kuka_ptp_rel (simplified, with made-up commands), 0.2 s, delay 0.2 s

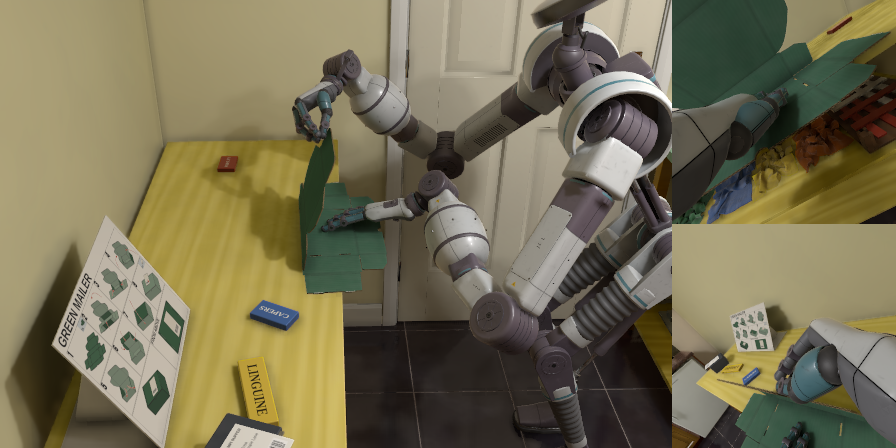R joints 64 23 -3 107 76 -83 39, 734 -114 1051, -20 84 -50, 97 24 0, 0, tips 21 51 153, 30 65 155, 6 64 154. L joints 64 29 -69 125 -9 -90 70, 602 -37 753, 29 -1 -96, -96 3 -29, 35, tips 73 -128 92, 38 -176 120, 6 -190 126. Torso joints 389. Base. Camera 700 1724 1902, 0 -85 -52, -100 1 -1

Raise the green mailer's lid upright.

R: PTP_REL {A1 -4.57, A2 0.48, A3 1.30, A4 3.63, A5 1.88, A6 -0.33, A7 -1.56}
L: GRIP(20.1)
